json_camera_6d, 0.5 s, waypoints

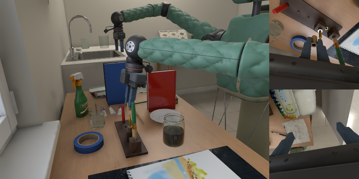R -108 -284 1376, 4 95 32, -38 -28 88, 110. L -20 51 736, -14 97 22, 52 26 -81, 15. Base. Camera 439, -4 -95 -32
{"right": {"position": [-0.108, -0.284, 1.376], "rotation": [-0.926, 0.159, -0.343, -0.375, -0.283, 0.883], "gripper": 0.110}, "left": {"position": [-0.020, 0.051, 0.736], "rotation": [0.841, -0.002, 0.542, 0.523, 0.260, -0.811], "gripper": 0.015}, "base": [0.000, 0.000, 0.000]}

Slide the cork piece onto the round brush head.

{"right": {"position": [-0.108, -0.284, 1.376], "rotation": [-0.926, 0.159, -0.343, -0.376, -0.285, 0.882], "gripper": 0.110}, "left": {"position": [-0.019, 0.057, 0.714], "rotation": [0.787, -0.018, 0.617, 0.603, 0.238, -0.761], "gripper": 0.009}, "base": [0.000, 0.000, 0.000]}
